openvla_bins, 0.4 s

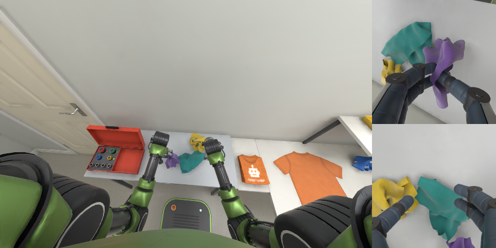R 145 198 857, 0 60 80, -14 79 -59, 60, tips 0 -39 145, 12 37 147, -12 38 147. L -112 216 825, 37 52 77, -93 29 24, 0, tips 0 10 146, 12 -4 147, -12 -4 147. Base. Camera 941, 0 -59 -81

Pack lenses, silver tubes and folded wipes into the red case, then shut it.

128 128 128 128 128 128 121 128 128 128 128 128 128 128 128 128 124 134 136 128 133 129 0 128 128 128 128 128 128 128 128 128 128 128 128
